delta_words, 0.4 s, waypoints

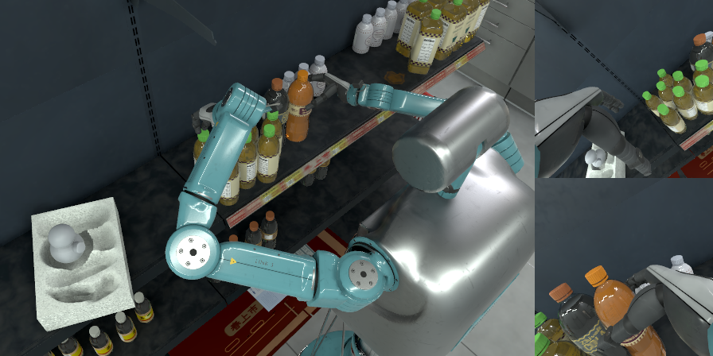R 148 1020 1135, -92 34 -19, -20 0 98, 96, tips 15 -11 124, 21 104 125, 4 104 125. L -79 847 776, 0 100 0, 67 0 -75, 96, tips 15 12 123, 21 -106 124, 4 -106 125. Camera 1197, 3 78 62, 100 -4 0

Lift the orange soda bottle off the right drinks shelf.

R left 2 tipaway 0 close 6t500508501i500494500m500495500 L right 0
